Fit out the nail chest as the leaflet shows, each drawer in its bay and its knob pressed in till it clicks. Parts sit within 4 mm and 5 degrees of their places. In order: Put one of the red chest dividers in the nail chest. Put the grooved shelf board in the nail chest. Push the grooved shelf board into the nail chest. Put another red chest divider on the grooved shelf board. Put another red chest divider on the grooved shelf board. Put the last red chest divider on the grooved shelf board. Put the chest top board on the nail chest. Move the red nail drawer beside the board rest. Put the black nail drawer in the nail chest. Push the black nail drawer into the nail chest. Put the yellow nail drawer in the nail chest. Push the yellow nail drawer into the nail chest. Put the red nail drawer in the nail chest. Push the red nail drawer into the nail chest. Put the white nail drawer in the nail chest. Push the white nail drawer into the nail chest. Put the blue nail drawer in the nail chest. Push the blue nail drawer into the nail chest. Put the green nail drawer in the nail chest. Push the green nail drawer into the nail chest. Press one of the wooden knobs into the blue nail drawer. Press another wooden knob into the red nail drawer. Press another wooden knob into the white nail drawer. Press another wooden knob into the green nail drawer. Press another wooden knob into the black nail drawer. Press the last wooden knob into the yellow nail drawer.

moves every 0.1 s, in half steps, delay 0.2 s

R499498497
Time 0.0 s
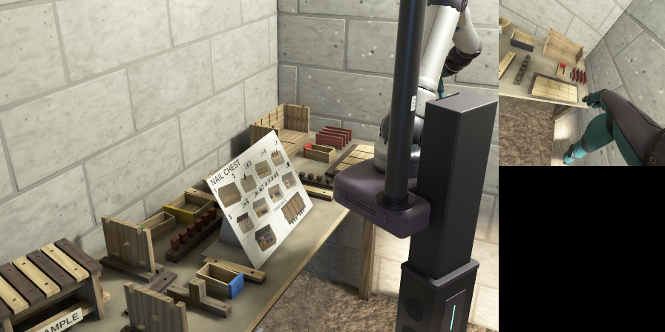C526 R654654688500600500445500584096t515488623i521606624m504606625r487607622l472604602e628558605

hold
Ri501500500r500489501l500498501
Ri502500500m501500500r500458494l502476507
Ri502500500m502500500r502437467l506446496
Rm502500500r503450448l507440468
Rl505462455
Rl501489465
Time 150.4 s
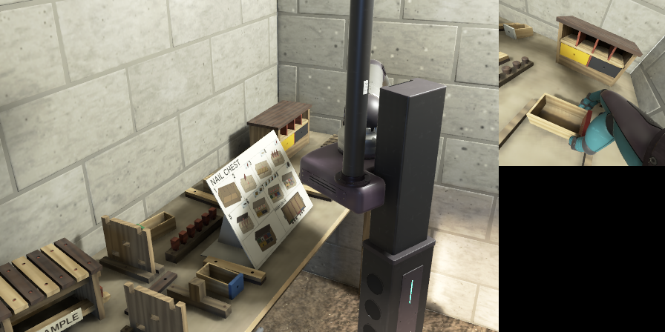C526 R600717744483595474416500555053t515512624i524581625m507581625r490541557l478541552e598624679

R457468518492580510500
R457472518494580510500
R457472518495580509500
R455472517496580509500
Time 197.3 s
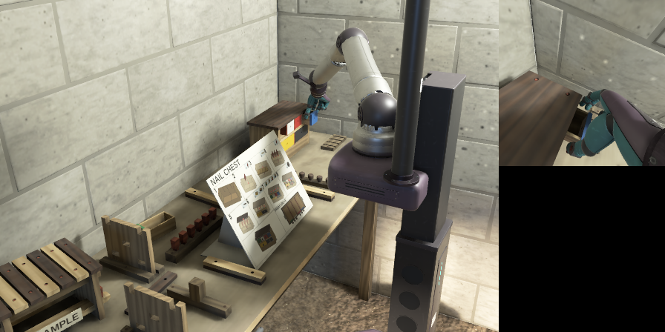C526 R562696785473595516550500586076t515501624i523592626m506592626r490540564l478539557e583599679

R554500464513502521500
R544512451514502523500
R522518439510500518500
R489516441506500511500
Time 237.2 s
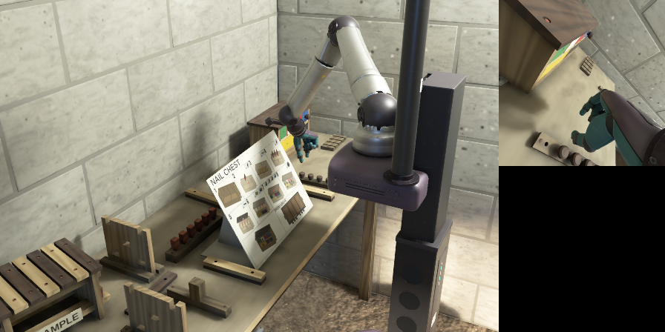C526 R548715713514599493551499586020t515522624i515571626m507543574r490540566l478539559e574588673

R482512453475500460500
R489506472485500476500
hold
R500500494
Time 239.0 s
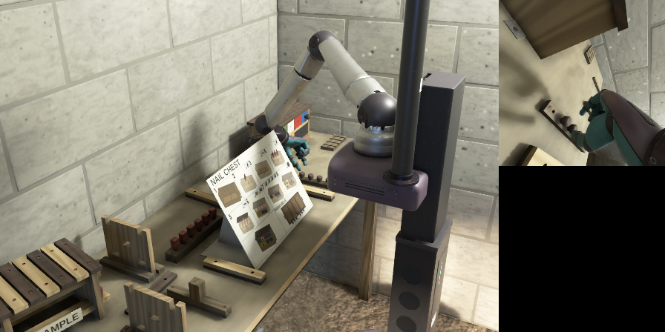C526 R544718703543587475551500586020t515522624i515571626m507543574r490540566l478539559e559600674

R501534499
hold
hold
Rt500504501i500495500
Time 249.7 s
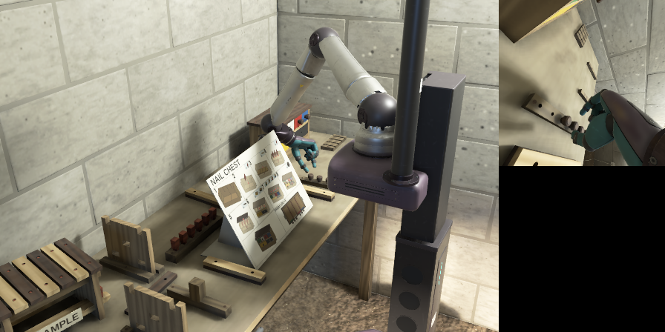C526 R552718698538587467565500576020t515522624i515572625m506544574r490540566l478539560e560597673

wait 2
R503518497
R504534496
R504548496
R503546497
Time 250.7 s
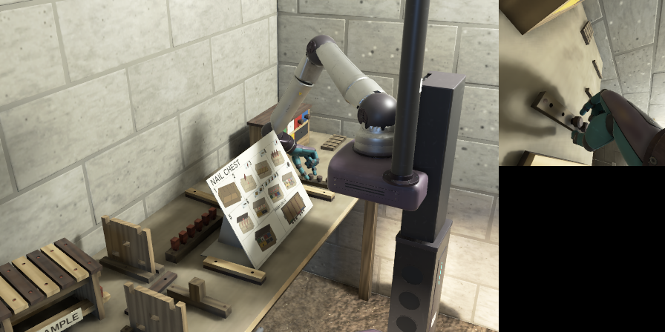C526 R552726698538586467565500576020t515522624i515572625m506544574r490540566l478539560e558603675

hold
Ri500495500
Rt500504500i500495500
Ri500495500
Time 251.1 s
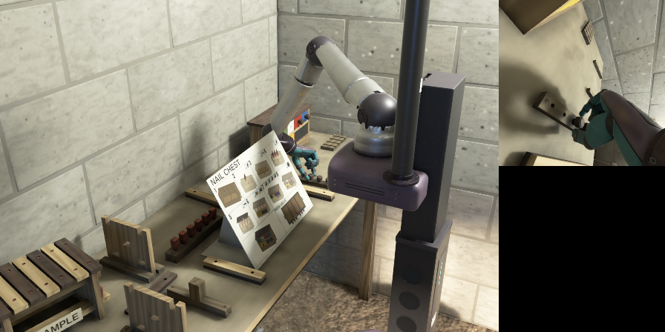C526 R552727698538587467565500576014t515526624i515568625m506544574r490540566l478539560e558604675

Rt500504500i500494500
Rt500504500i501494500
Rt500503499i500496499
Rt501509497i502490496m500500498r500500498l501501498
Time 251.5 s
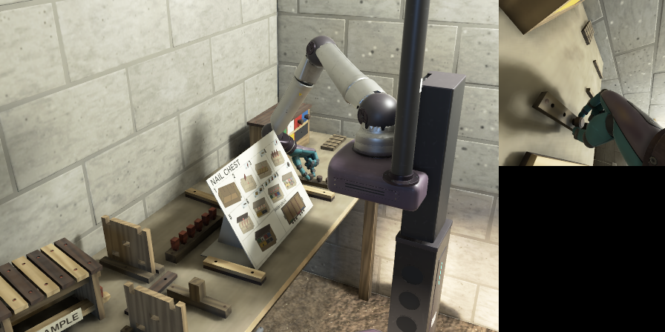C526 R552727698538587467565500576009t515529624i515563626m506544574r490540566l478539560e558604675

Rt502515495i503485494m500500497r500500497
Rt502517495i503484494m500500497l501500497
Rm500500497r500500497l501500497
Rm500500497r500500497
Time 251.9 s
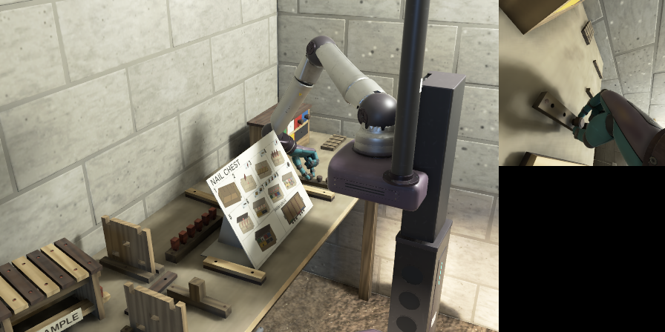C526 R552727698538587467565500576007t515530624i516561625m506544572r490540564l479540558e558604675

Rm500500497r500500497l500500498
Rm500500497r500500497l500500498
hold
Rm500500497r500501497l500501498
R501484499501500501500
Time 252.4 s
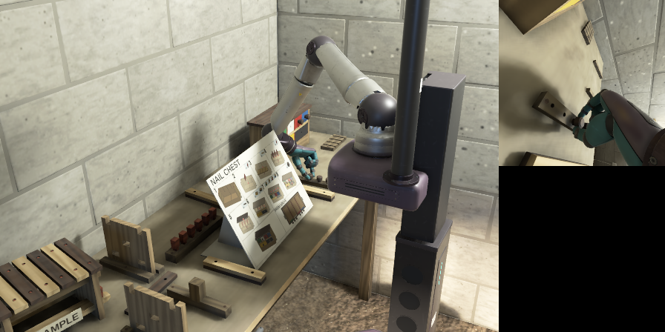C526 R552727698538587467565500576007t515530624i516561625m507544567r490540559l479540554e558604675

R500458500m500500497l500501498
R501438513508498511500
R501430533520496528500m500501498r500501499l500501499
R503434551532494544500
R504440564539494557500
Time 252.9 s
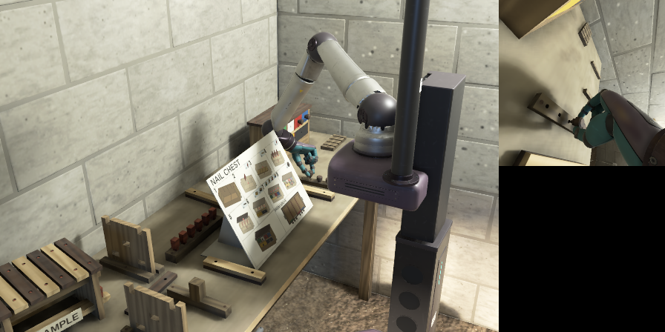C526 R552722699537587469565500576007t515530624i516561625m507544564r490541557l478541552e559599674

R505446571545492562500i502485495r500502499
R504450572545492565500
R502452574546492567500
R504454572545492565500e574464486
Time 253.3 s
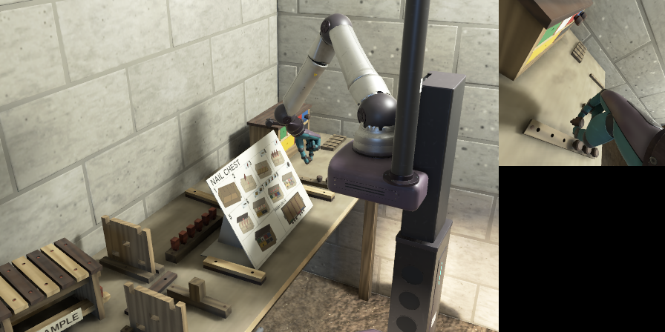C526 R552714707516598485563501578008t515530624i516561625m507545563r490542556l478542551e569585670

R502456571545492565500e598488502
R505458571545490565500e629516519
R502458574546490567500e655546529
R500460576546490567500e675578532
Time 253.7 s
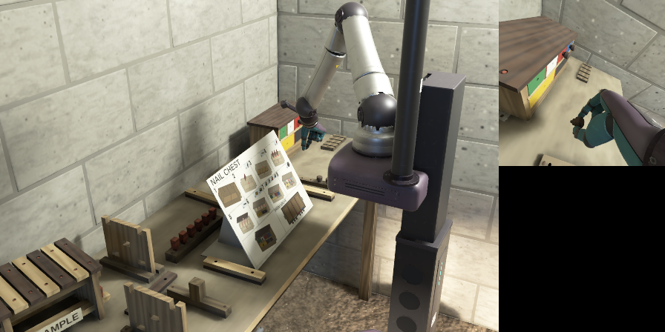C526 R551705722477596514558502582007t515531624i516562625m507545563r490543556l478542551e581577667

R495470586546494567500e674610533
R494486599542496562500
R494502602536498554500
R495512592528500543500
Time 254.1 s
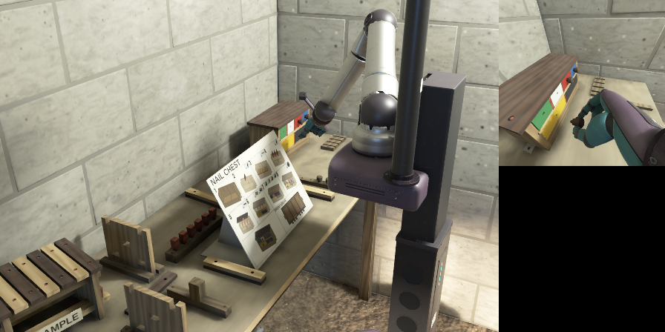C526 R549699735445577533553501585007t515531624i516562625m507545563r490543556l478542551e606586671

R497514568521502530500t503516495
R500508540
hold
R501500504503500503500
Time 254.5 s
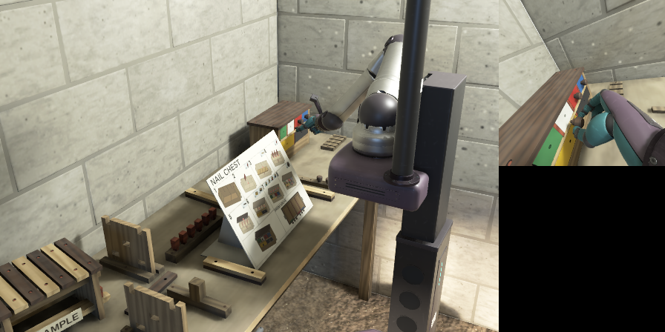C526 R548699751427554543551501586007t515531624i516562625m507545563r490543556l478542551e621607675

hold
hold
hold
hold
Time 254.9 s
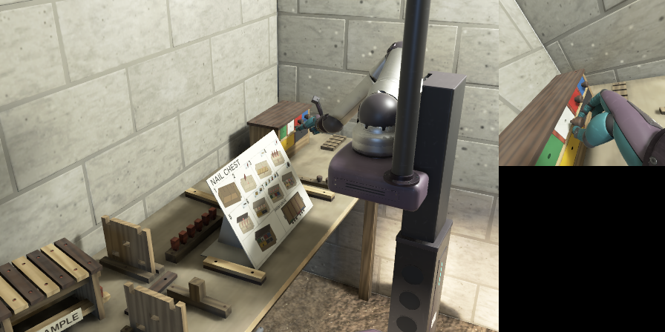C526 R548700753426550545552500586007t516531624i516562625m507545563r490543556l478542551e623611676

hold
R499496496
hold
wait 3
R489496503500498500500
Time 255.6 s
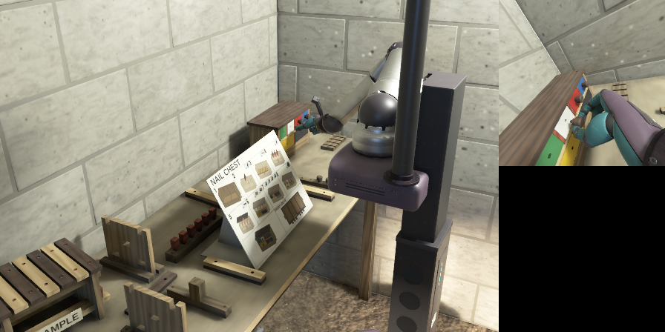C526 R548700753426550545552500586007t516531624i516562625m507545563r490543556l478542551e623611676

R480496508501496499500
R479500513
R484504513
R489504511500500500500
R490502507
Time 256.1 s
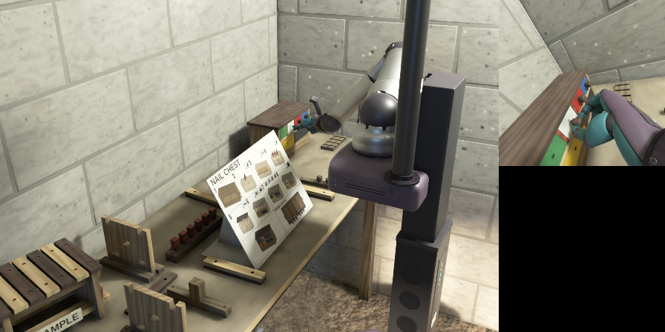C526 R545699754425550544550500586007t516531624i516562625m507545563r490543556l478542551e621611676

hold
hold
hold
hold
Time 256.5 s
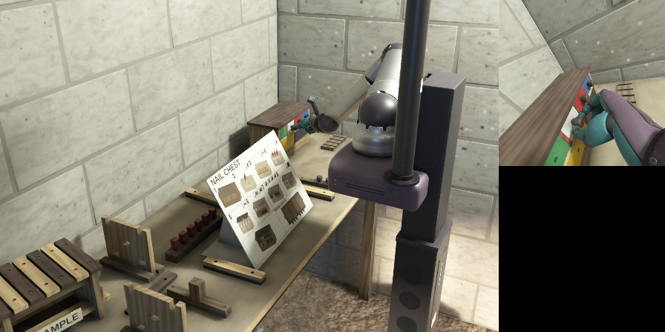C526 R543700756425550544550500586007t516531624i516562625m507545563r490543556l478542551e619612677

R497498500
R496498501
R493498501
R493498501
hold
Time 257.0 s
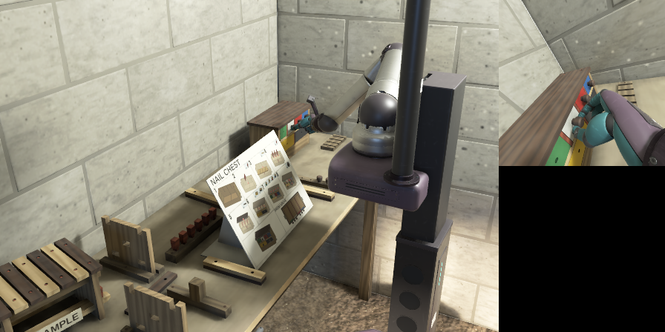C526 R543700756425550544550500586007t516531624i516562625m507545563r490543556l478542551e619612677

hold
hold
R500498497
hold
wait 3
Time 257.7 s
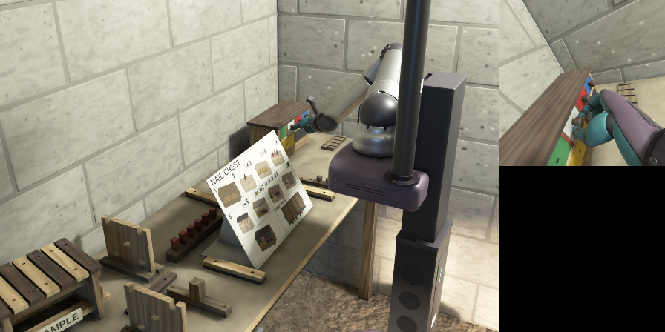C526 R543700756425550544550500586007t516531624i516562625m507545563r490543556l478542551e618612678

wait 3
Rt501512497i502489497
Rt500503499i500497499
Rt500499500i500501500
Rt500497500i500503500
Rt500495500i500505500m500500501
Rt500492500i500508500m500499505r500499502l500500503
Rt499495500i499506500m500498507r500498506l500499504
Rm500498508r500498504l501498506
R506498494m500500506r500498506
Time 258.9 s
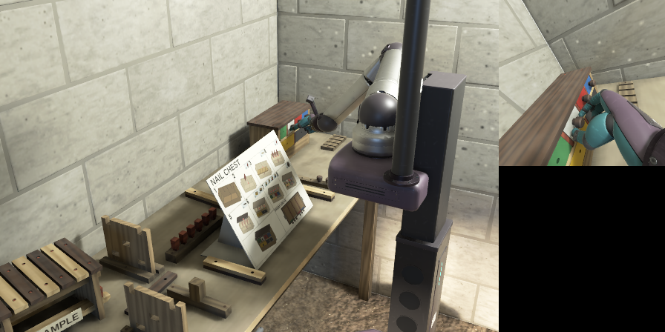C526 R543700756425550544550500586014t516526624i516567625m507545563r490543556l478542551e618612678

R521500482r500499505l500500502
R540504463499502499500l500500502
R546512430496504493500m500500501
R544520397490508487500r500500501
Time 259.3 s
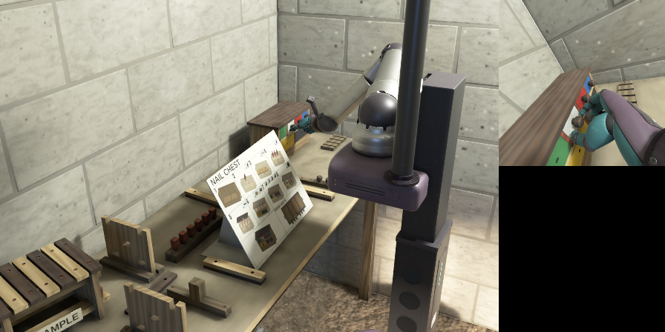C526 R543700756425550544550500586020t515522624i515571625m507543573r490540564l478540558e619612677

R536530369483510477500
R530534357473510467500l501499501
R523534362463510455500e424410494
R520530376456508445500e393398491
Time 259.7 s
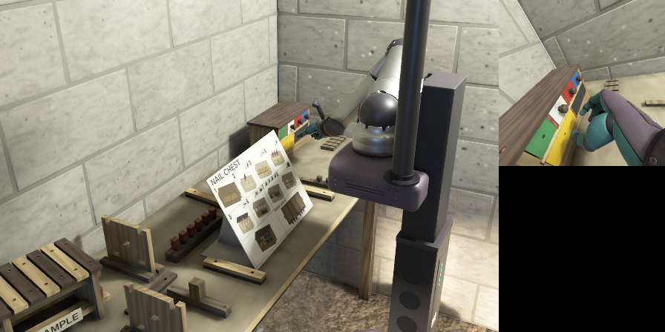C526 R551703742430556544553501585020t515522624i515572625m507543574r490540566l478540559e622607675

R516524394454506439500e367396485
R513520408452504435500e350406479
R508516419452504435500e347422474
R503514429452504435500e356444474
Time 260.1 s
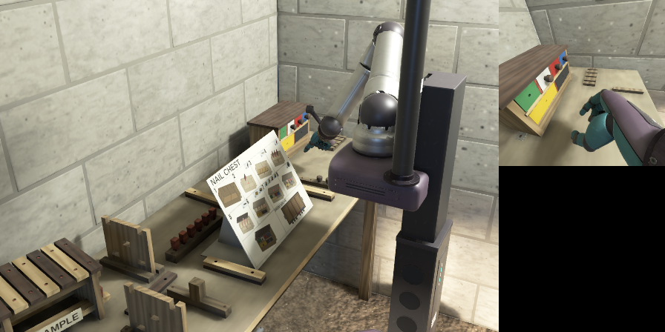C526 R555710721450581532558503581020t515522624i515572625m507543574r490540566l479539560e608592674

R502514436454504436500e373470480
R499514439454504436500e394496490
R499516442452504438500e412520502
R497518443452506438500e426540514
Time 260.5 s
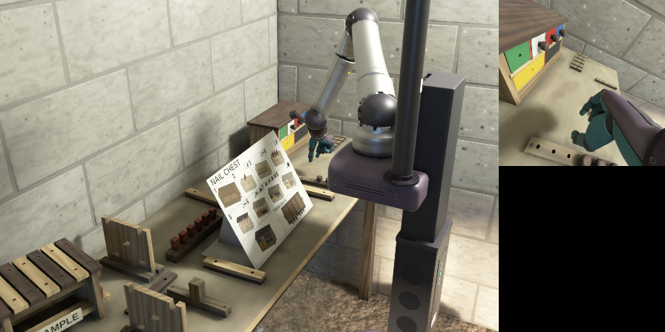C526 R558713709483598509561503579020t515522624i515572625m507543574r490540566l479539560e586582670

R499518448455504440500
R500516452458504446500
R500512460465504456500
R500510469475502466500
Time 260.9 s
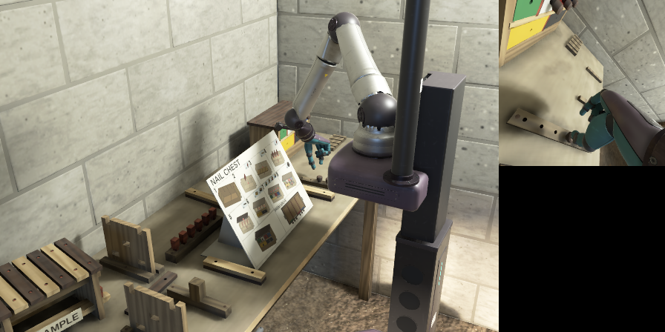C526 R559716700517597484564501577020t515522624i515572625m507543574r490540566l479539560e573587672

R500506480485502479500
R501502490493500490500
hold
hold
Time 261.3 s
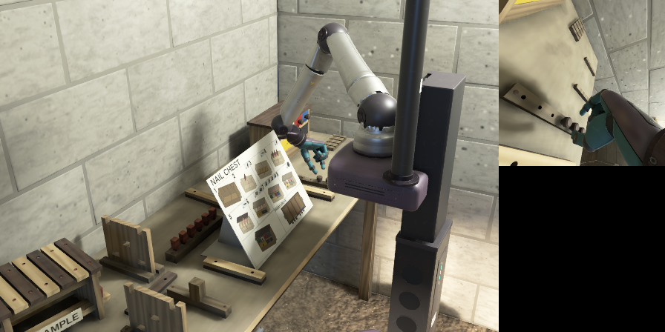C526 R560718694537587468565500576020t515522624i515571625m507543574r490540566l479539560e566594674

R501500499
hold
hold
hold
R503500500
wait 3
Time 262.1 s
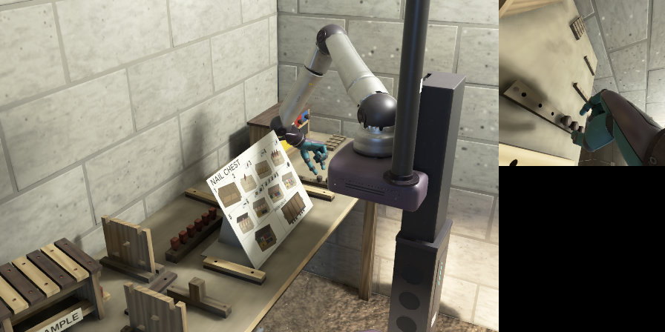C526 R560718693538587468565500576020t515522624i515572625m507543574r490540566l479539560e566595674

R501502499
R501518499
R501534499
R501544499
R501544499
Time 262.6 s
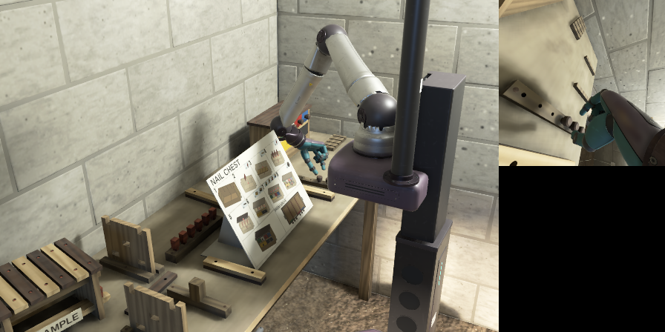C526 R560719693538587468565500576020t515522624i515572625m507543574r490540566l479539560e565595674

R501532499
hold
hold
Rt500504500i500495500
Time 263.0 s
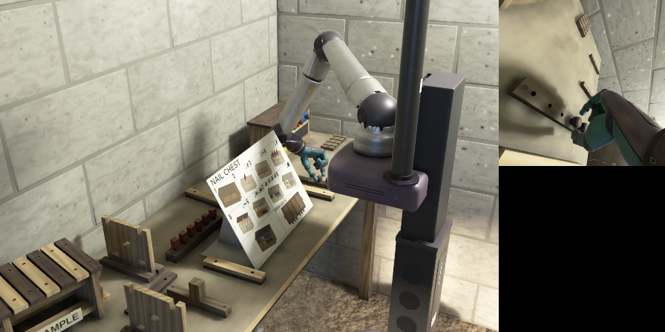C526 R560725693538587467565500576020t515522624i515572625m507543574r490540566l479539560e564601676

hold
Rt500504500i500495500
Rt500503500i500495500
Rt500503500i500495500
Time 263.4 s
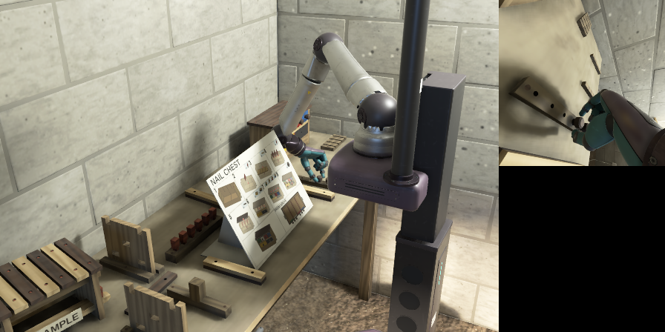C526 R560726694538587468565500576015t515525624i515568625m507543574r490540566l479539560e563602676

Rt500503500i500495500
Rt500504500i501494500
Rt500501500i500498499
Rt500506498i501492497m500500499r500500499l500501499
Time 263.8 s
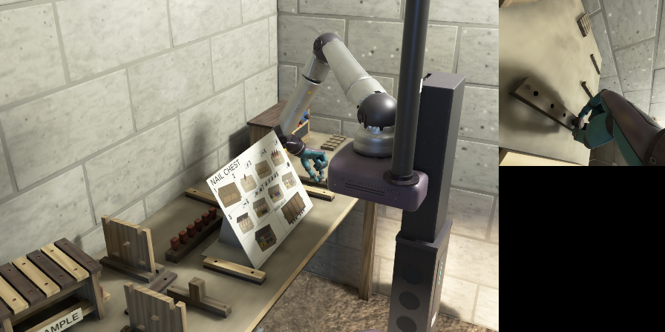C526 R560726694538587468565500576010t515528624i515563626m507543574r490540566l479539560e563602676

Rt501513496i502486495m500500497r500500497l500500497
Rt502517495i503484495
Rm500500497r500500497l501500497
Rm500500497r500500497
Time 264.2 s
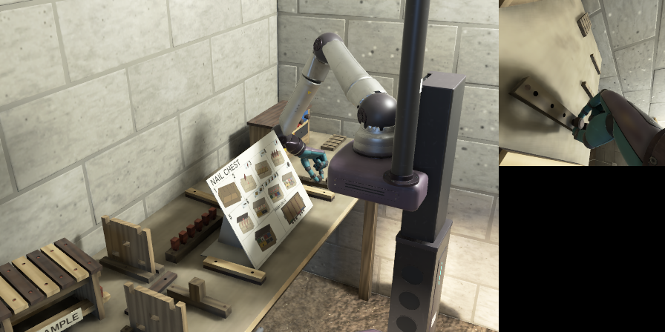C526 R560726694538587468565500576008t515529624i515561625m507544573r490540565l479539559e563602676

Rt501516495i502484494m500500497l501501498
Rm500500497r500500497l500500498
hold
Rm500500497r499500497l500500498
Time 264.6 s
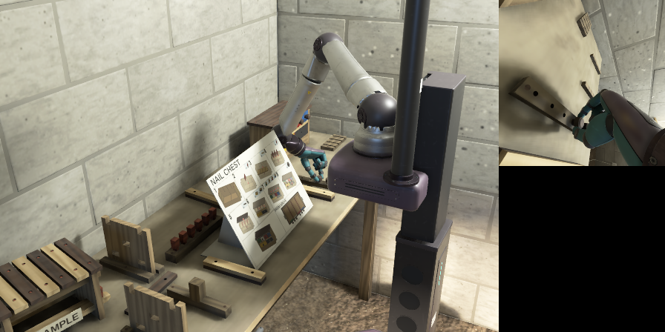C526 R560726694538587468565500576007t515530624i516561625m507544569r491540561l479539555e563602676

R501484499
R500460500501500501500m500500497r500501498l500501498
R496438510508498511500
R489432525520496528500
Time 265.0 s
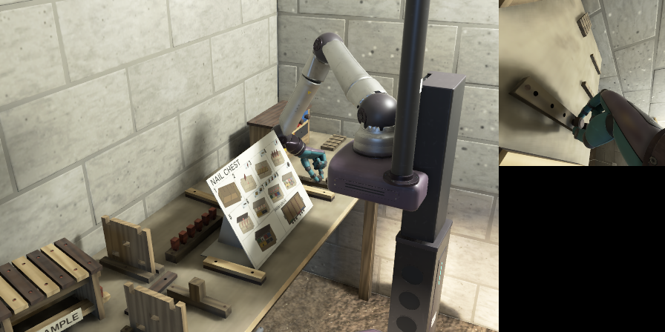C526 R560726694538587468565500576007t515530624i515561625m507544566r490540558l479539553e564602676

R484434541531496543500t502516495m500501499r499501499l500501499
R480442554539494554500
R477446559544492561500
R476450561545492565500r500502499l500501500e561434468
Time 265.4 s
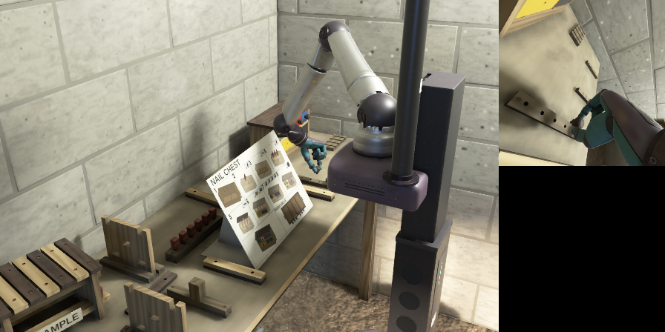C526 R558717697528593476564501577007t515530624i515561625m507544563r490541557l479541552e569590673

R476452558545492565500e562450475
R476454558545492565500e569468485
R476456558545492565500e581490499
R474458559545492565500e599514512
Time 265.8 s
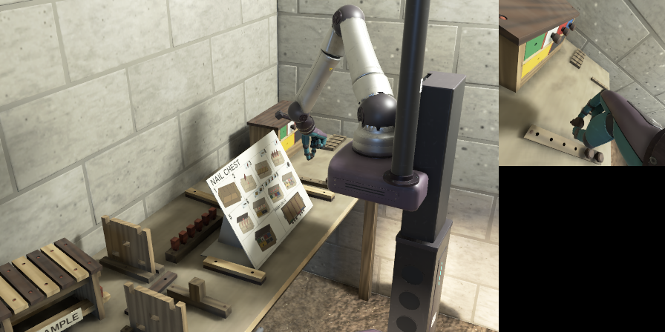C526 R553709709495600501560502580008t515530624i515561625m507545563r490543556l478542551e578579667

R473458561545492565500e617540525
R471460562546490567500
R470470566545492565500
R470486575542494562500
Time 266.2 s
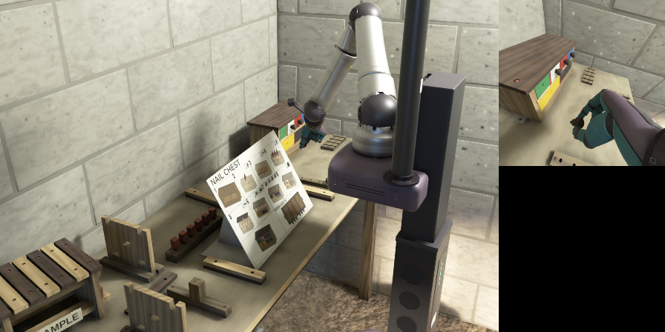C526 R548702719461589524556502583008t515530624i515561625m507545563r490543556l478542551e592579668

R471502576536498554500
R477514571531500545500
R483516554521500533500
hold
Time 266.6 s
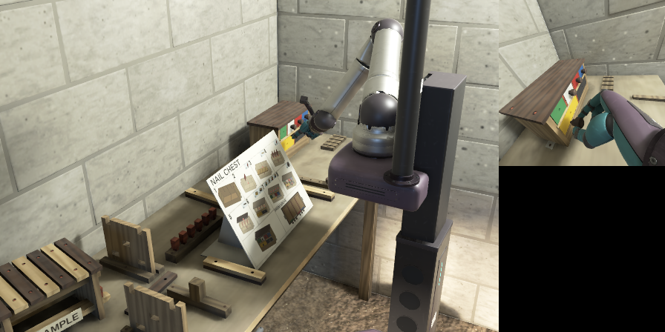C526 R542698731434564539552501586008t515530624i515561625m507545563r490543556l478542551e610595674

hold
R499500501503502503500
hold
hold
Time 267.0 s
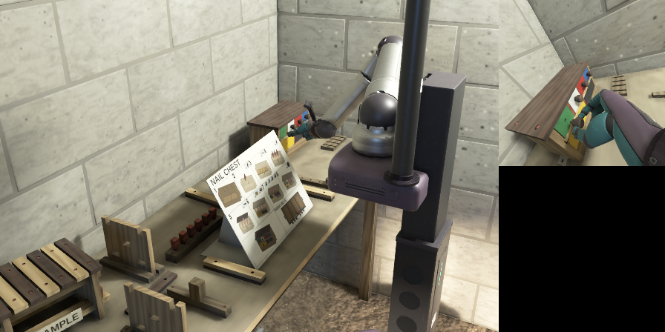C526 R539700738426551544551501586008t515530624i515561625m507545563r490543556l478542551e615606677

hold
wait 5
R491492503500498500500
R483488508501496499500
R480492511
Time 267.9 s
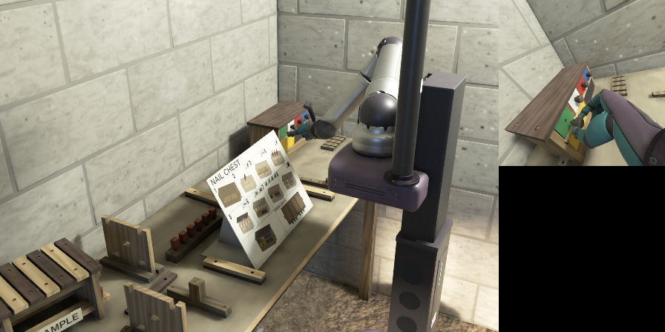C526 R539700739426550545552500585008t515530624i515561625m507545563r490543556l478542551e615607677

R486500511
R490504510
R493504507
hold
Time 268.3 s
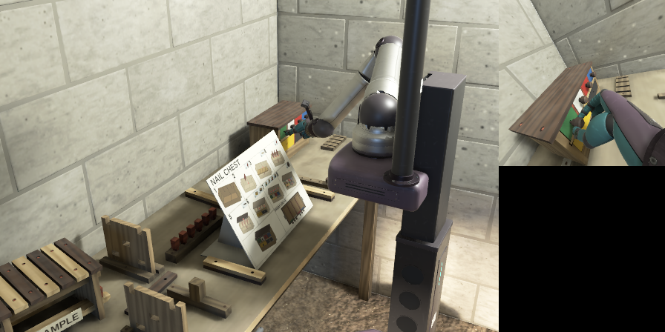C526 R536699740426550544550499586008t515530624i515561625m507545563r490543556l478542551e613607678

R494500500
hold
hold
R499498496
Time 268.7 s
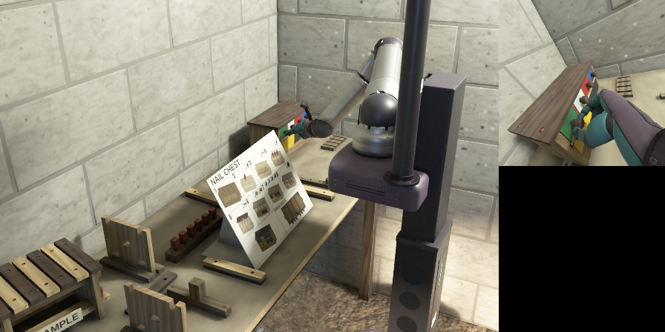C526 R536700741426550544551499586008t514529624i516560625m507545563r490543556l478542551e613607678

R499498493
R500496494
R501494499
R504496501
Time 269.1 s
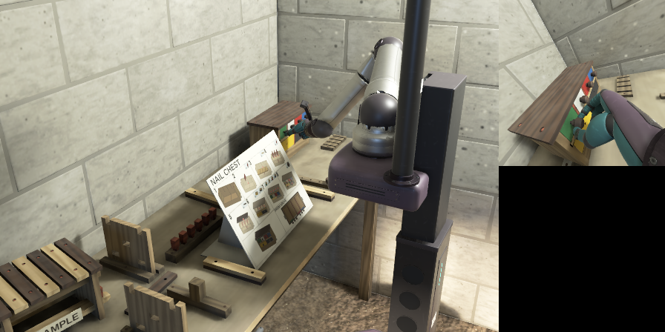C526 R536700741426550544551499586008t515529624i516560625m507545563r490543556l478542551e613607678

R504498501
R503502500
R499504496
R497502494
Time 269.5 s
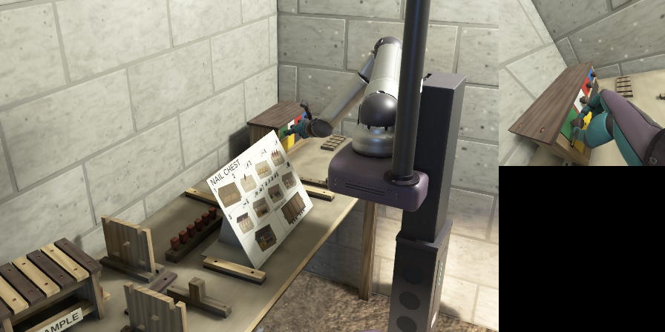C526 R536699741426550544550499586008t515529624i516560625m507545563r490543556l478542551e613607678

R496498493
R499496496t503517495i502485495
R499494499
hold
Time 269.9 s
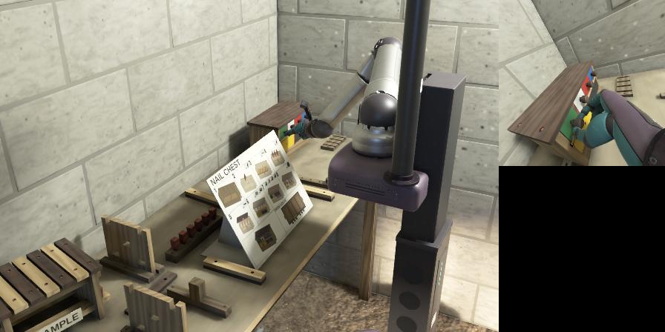C526 R536700741426550544551499586008t515529624i516560625m507545563r490543556l478542551e613608678

R499498501
hold
hold
hold
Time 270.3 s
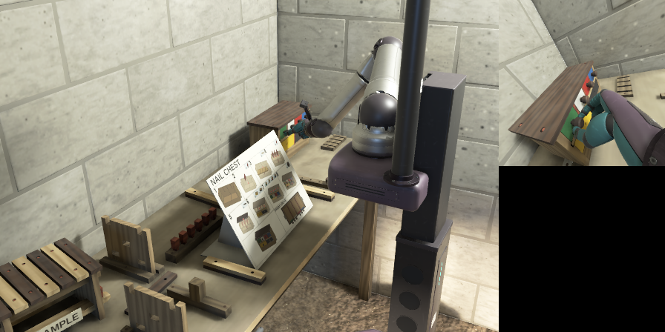C526 R536699741426550544551499586008t516530624i515561625m507545563r490543556l478542551e612607678

R500498497
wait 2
R497498500
R494498500
R493498501
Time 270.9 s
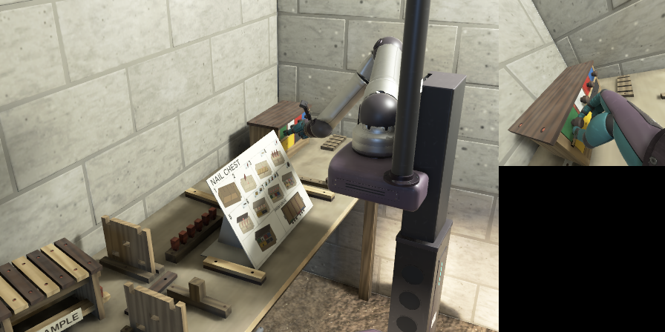C526 R535700742426550544551499586008t516530624i515561625m507545563r490543556l478542551e612607678

R493498501
hold
hold
R497498500500500500500
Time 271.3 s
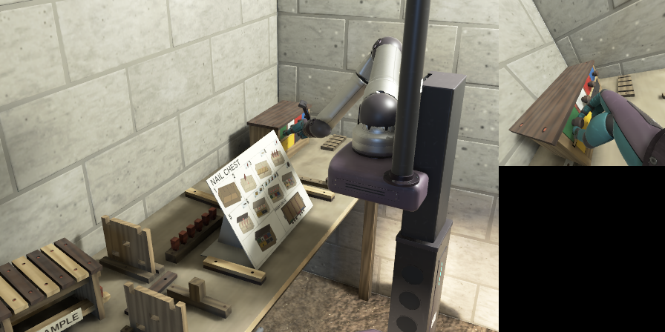C526 R534700742426550544551499586008t516530624i515561625m507545563r490543556l478542551e611608679

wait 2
Rt502512497i502488496
Rt501504499i501496499
Rt500499500i500501500
Rt500497500i500503500
Rt500495500i499505500
Rt500492500i499510500m500499505r500498504l501498503
